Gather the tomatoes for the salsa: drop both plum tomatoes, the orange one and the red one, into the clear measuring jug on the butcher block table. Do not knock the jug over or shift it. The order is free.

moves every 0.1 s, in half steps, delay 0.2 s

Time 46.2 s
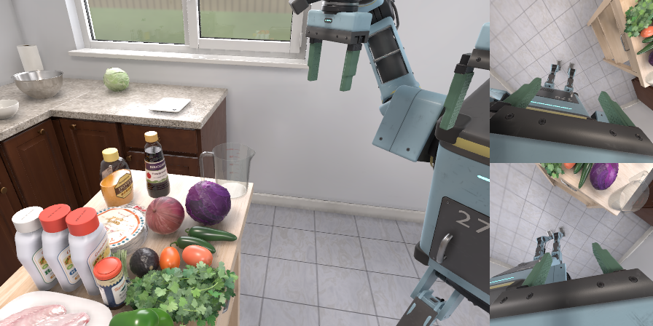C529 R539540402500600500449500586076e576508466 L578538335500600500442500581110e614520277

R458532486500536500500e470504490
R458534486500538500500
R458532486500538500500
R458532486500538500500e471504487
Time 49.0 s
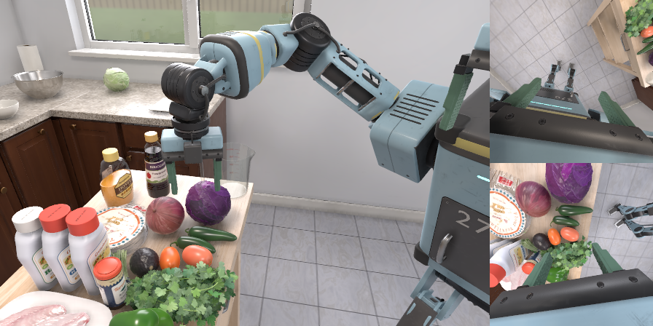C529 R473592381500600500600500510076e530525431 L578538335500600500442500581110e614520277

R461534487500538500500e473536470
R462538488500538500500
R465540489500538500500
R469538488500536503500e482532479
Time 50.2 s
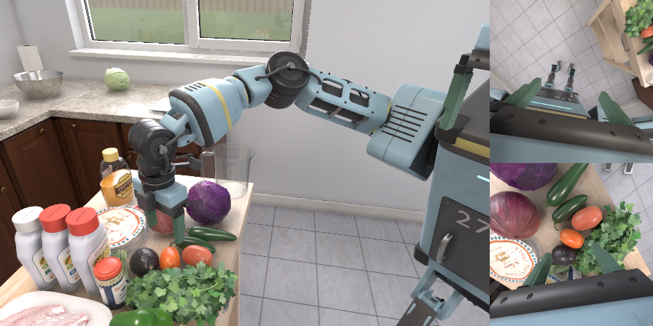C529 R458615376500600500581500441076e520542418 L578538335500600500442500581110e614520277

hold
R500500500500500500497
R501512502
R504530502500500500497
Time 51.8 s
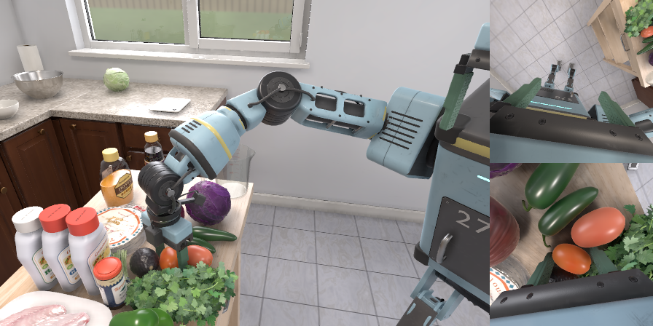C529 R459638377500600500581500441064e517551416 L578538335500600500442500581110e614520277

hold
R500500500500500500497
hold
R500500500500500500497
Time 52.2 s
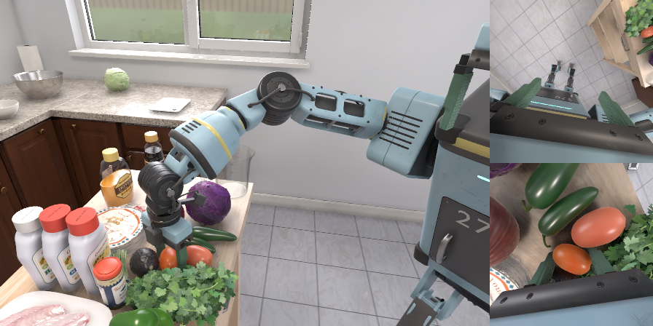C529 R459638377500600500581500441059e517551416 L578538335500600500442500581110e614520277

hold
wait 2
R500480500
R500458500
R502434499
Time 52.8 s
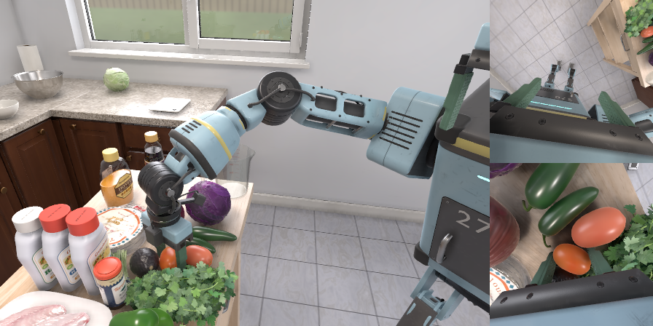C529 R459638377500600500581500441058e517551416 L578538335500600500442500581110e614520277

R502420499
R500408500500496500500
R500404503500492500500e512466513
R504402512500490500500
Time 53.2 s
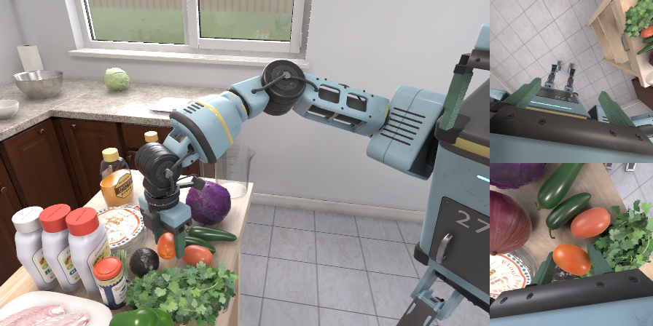C529 R459622377500600500581500441058e520542419 L578538335500600500442500581110e614520277

R511404525501488502500
R518416549502484503500
R529438573504482505500
R533460590505484506500
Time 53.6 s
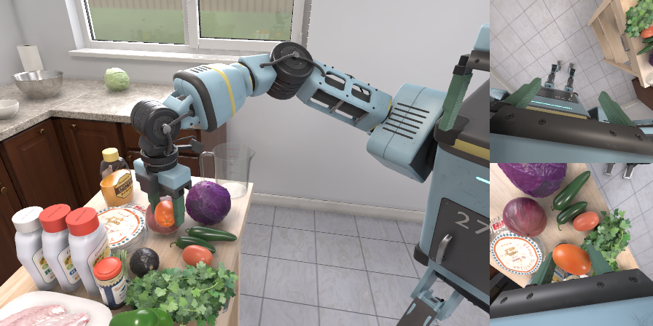C529 R460603379499600500585501447058e523535423 L578538335501600500442500581110e614520277

R537480597505486506500
R500500500500500500500 L500500500
hold
hold
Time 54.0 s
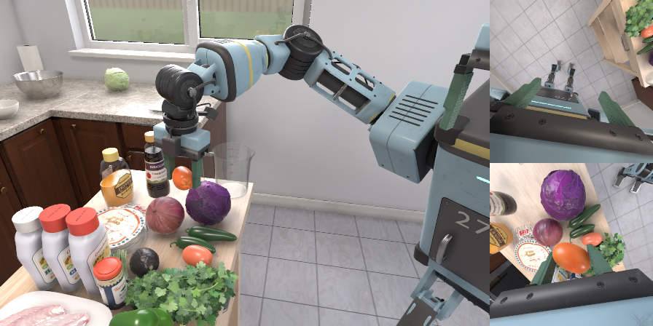C529 R467593399494600502590506457058e530530440 L578538336500600500442500581110e614520277

R499500498 L500500500
L503498508
hold
R498500497
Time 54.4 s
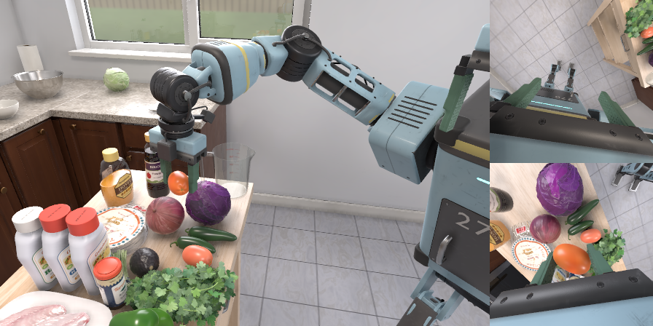C529 R465594393496600502589505455058e529530437 L578538335500600500442500581110e614520277

hold
hold
hold
R507500517501498502500
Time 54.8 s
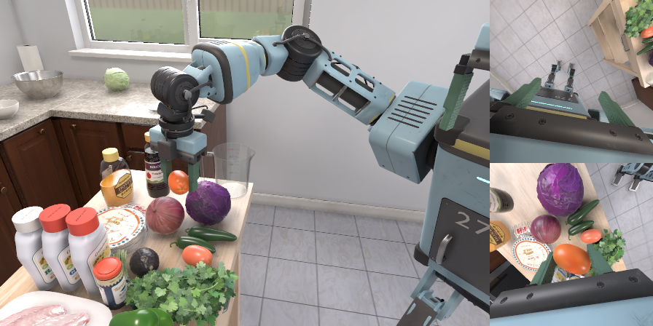C529 R464594392496600502589505455058e529530437 L578538335500600500442500581110e614520277

R515500534501496502500
R521500556502494503500
R528498572504490505500
R533498582502488506500
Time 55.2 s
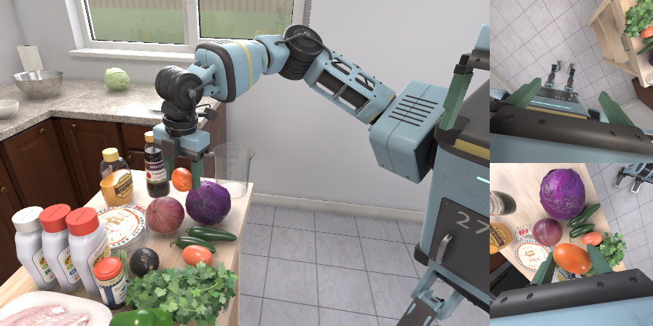C529 R467594398494600503590506457058e532530444 L578538335500600500442500581110e614520278

R535500588502488506500
R535500591505490506500
R534500587505490506500e539578588
R526500565504492505500e527582567
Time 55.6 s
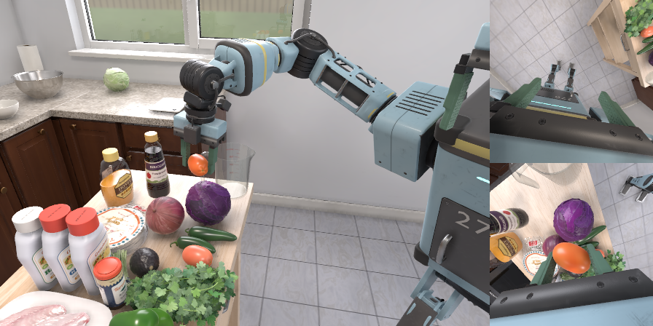C529 R474594416489599504593511465058e541537464 L578538335500600500442500581110e614520277

R516502545501494502500
R512498536503496500500
R514500532504496502500e513540521
R512498531502496503500e519518519
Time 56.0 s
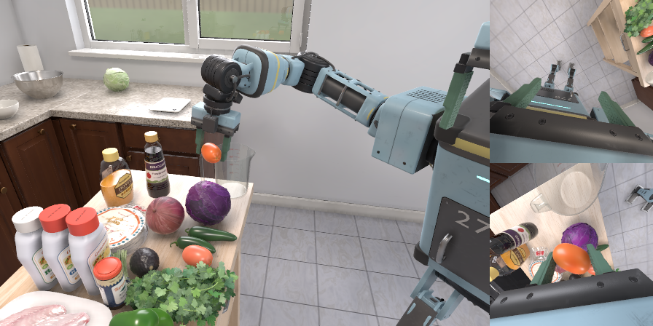C529 R478594428486599504594515470058e545550474 L578538336500600500442500581110e614520278

R514498537501496502500e533482521
R521500549502494503500e555442524
R525502558502492503500e568434525
R526506563501492502500
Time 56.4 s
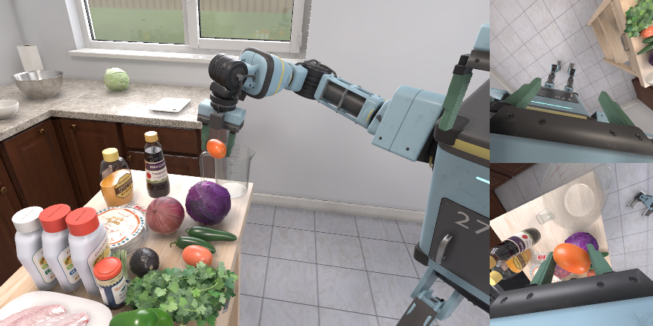C529 R482594437484599505595517474058e554550481 L578538335500600500442500581110e614520278

R526510565503492500500
R525512561504492499500
R519510546
R512506526503498500500
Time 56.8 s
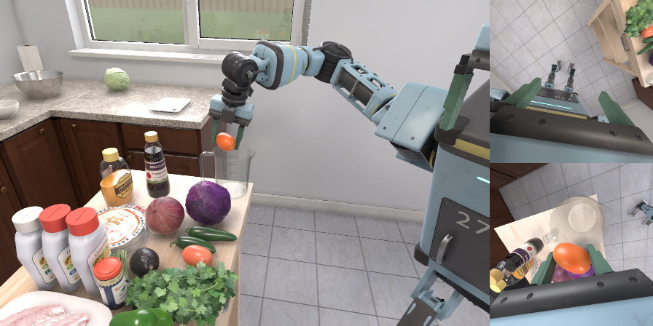C529 R487596449482598506596519480058e564542484 L578538335500600500442500581110e614520277

hold
R500500503
hold
hold
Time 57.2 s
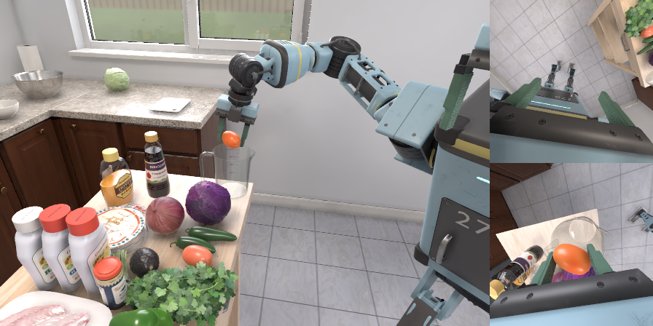C529 R489597456481598507597520483058e569540485 L578538335500600500442500581110e614520278

R502518499498500494500
R503540500496500491500
R503558500493500488500
R503566498494500485500
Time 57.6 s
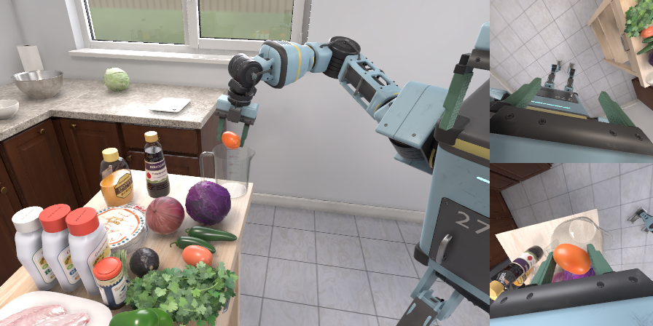C529 R490600456484599506597517483058e568541485 L578538335500600500442500581110e614520277

R503568498494500485500
R503566498495500486500
R503554498496500491500
R503540498497500492509
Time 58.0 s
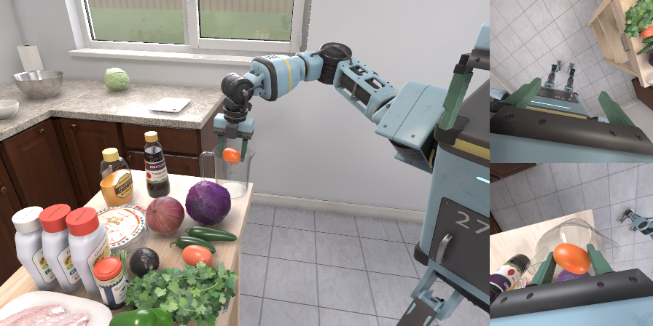C529 R490614456495600502598505482058e562546484 L578538335500600500442500581110e614520277

R502520499
hold
hold
hold
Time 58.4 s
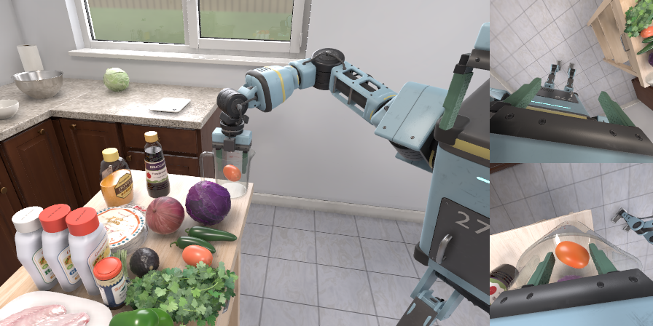C529 R491622455500600500598500482067e560548484 L578538335500600500442500581110e614520277

hold
hold
hold
hold
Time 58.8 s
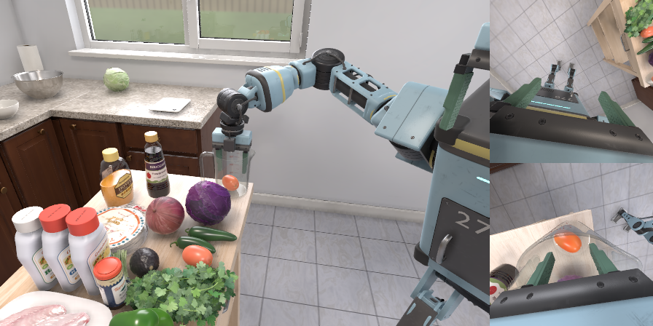C529 R491621455500600500598500482067e560548484 L578538335500600500442500581110e614520277

hold
hold
hold
hold
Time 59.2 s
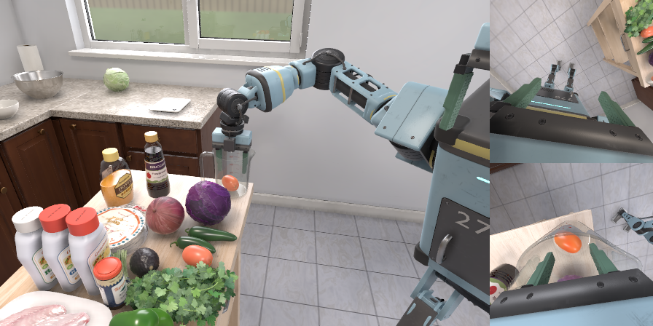C529 R491621455500600500598500482067e560548484 L578538335500600500442500581110e614520277

R498480501504498505500
R497458502505496511500
R497432502509492518500
R494418499511490525514e538470507
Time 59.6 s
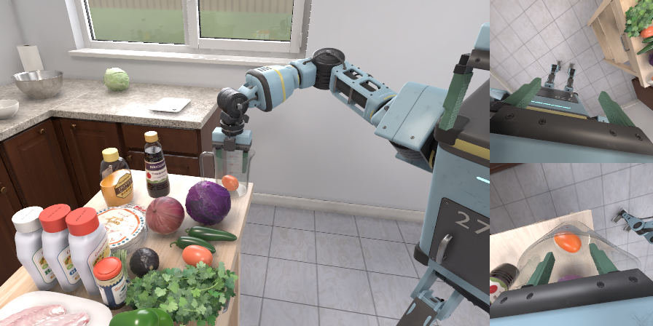C529 R490618455497600502599503483067e562546484 L578538335500600500442500581110e614520278

R488414477509488523500e524484505
R483422450507486517500
R480446425504486509500
R479470411501488502500
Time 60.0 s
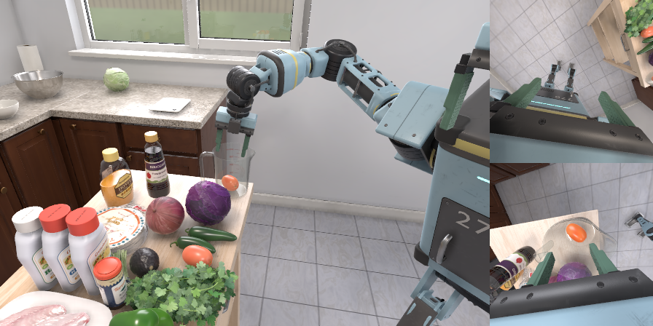C529 R489603454482598507598519491067e567542485 L578538335500600500442500581110e614520278

R484486425499490496500
R491496450498494494500
R493500460498496497500e457546485
R492500462499496498500e454570484
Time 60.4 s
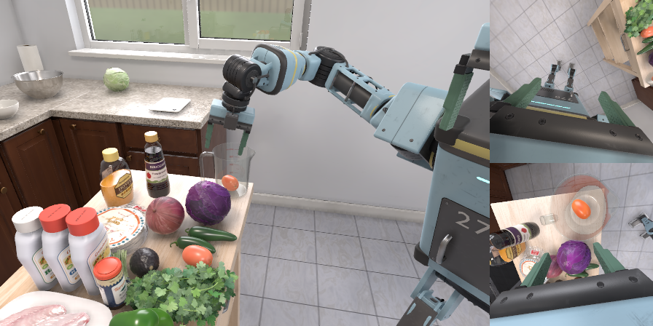C529 R485595437479597507598521500081e557547482 L578538335500600500442500581110e614520278

R492500462498496497500e438608473
R494504468498498494500e445614466
R493500470499496496500e453578460
R495498469500496497500e463546463
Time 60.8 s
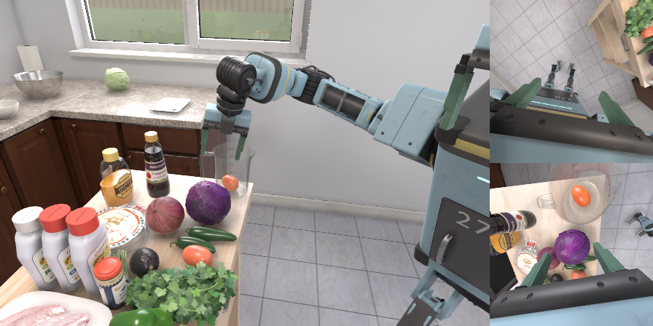C529 R483595427482598504598518503081e543569475 L578538335500600500442500581110e614520277

R495498466500496497500e472530468
R494500468e478516474
R493500470499498498500e482504479
R494504468499496496500e481500477
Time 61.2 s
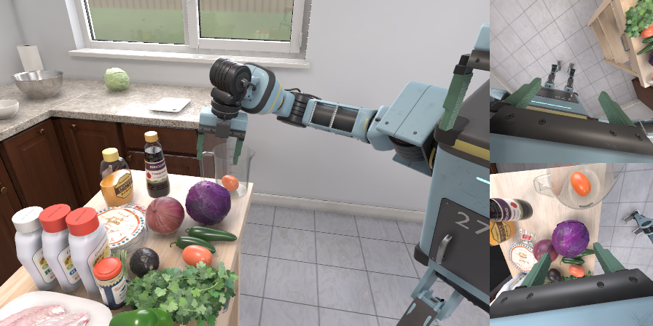C529 R482595421484599504599515505081e537576469 L578538335500600500442500581110e614520278

R491502450498494494500e471496464
R487498428497492492500e462488451
R485504415498490491500e457490438
R482508404498490491500e456496426
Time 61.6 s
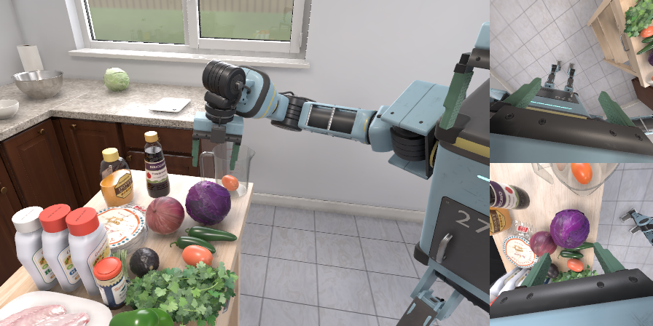C529 R481595413487599502599513508081e532576463 L578538336500600500442500581110e614520277

R482520401497488490500e460494425
R483538406497486490500e468492432
R485550419498486491500e478490447
R490564443499488496500e487498465
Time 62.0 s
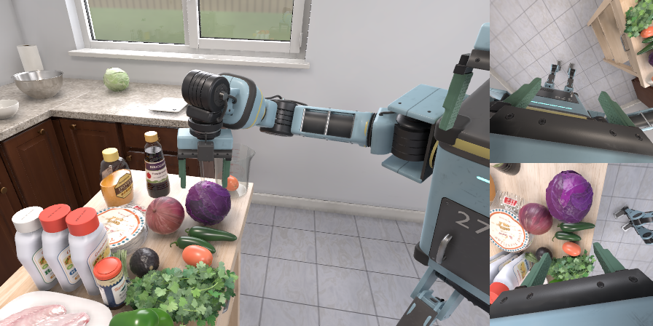C529 R477597392495600501599505516081e523575447 L578538335500600500442501581110e613520278

R492566466499490498500e495506486
R497556485499492498500e499514496
R498534497
R500514500
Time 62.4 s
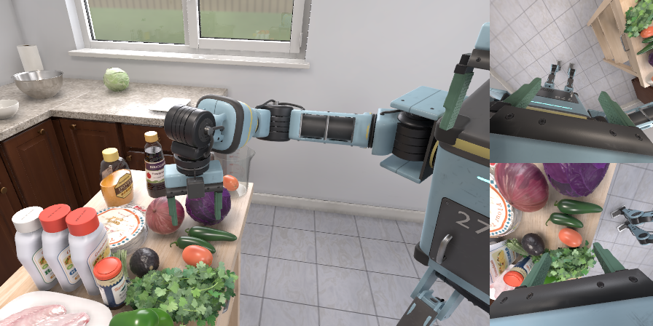C529 R474612379500600500597500526081e519575438 L578538335500600500442500581110e613520277

hold
hold
R500500500500498500500
hold
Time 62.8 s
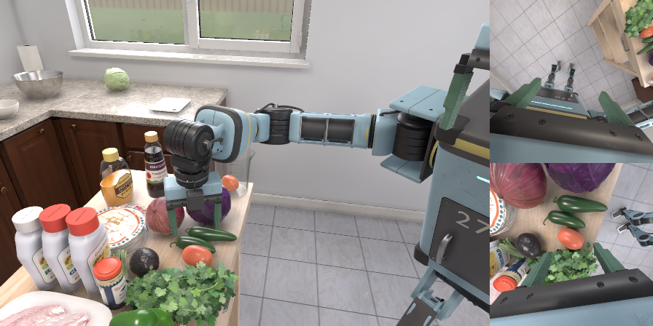C529 R474615378500600500596500527081e519576439 L578538335500600500442500581110e614520277

R500500500500500500500
R500508500500500500497
R500526500
R498546501500500500497
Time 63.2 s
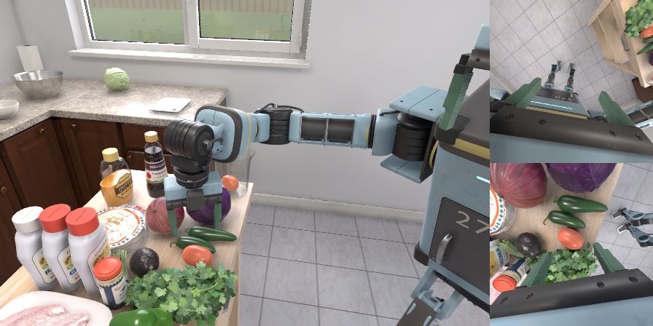C529 R474615378500600500596500527081e519576439 L578538335500600500442500581110e614520277

R498562501
R500568500
R500562500
R500552500
